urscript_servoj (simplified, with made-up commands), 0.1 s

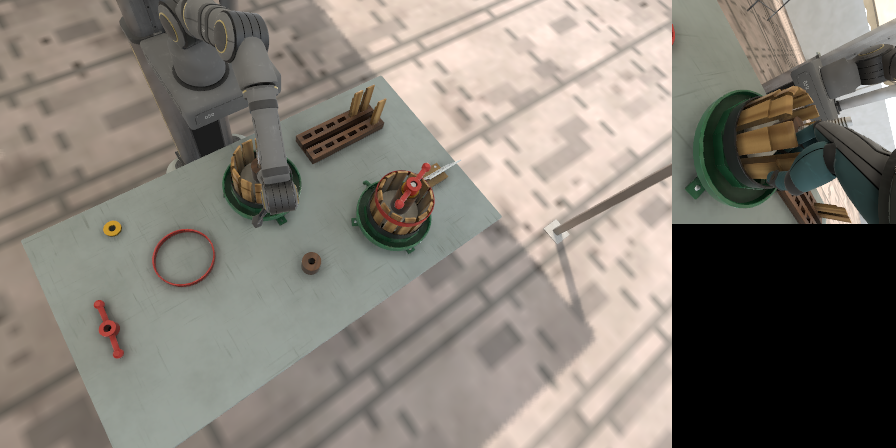R joints -9 56 -26 71 28 99 155, 459 -7 906, 1 31 -95, -100 2 0, 12, tips 12 27 105, 20 51 106, 6 51 106. Torso joints 580. Base. Camera 856 -231 1775, -25 32 -92, 56 82 13
servoj([-0.1651, 0.9741, -0.4535, 1.2327, 0.4874, 1.7363, 2.7027])
rq_move(218)
set_thumb([0.012, 0.027, 0.105])
set_index([0.020, 0.051, 0.106])
set_middle([0.006, 0.051, 0.106])
set_torso([0.580])
set_base([0.000, 0.000, 0.0000])

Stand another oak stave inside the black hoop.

servoj([-0.1684, 0.9578, -0.4567, 1.2349, 0.4837, 1.7488, 2.7069])
rq_move(198)
set_thumb([0.012, 0.023, 0.105])
set_index([0.020, 0.055, 0.106])
set_middle([0.006, 0.055, 0.106])
